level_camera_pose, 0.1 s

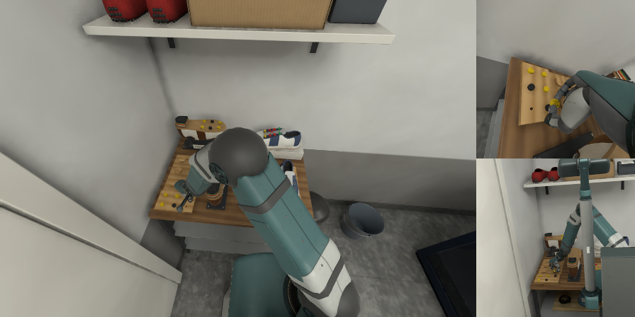R -234 739 392, 0 100 0, -73 -1 68, 6, tips 18 31 107, 18 61 108, 6 44 64. Base. Head 5 50. Camera 813, 0 77 64, 100 0 0
R442685348500600500427499568006t500500500i500500500m500500500 B500500500 E500500

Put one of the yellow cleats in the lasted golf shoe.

R446676356500600500431500572000t500504498i501494497m500501500
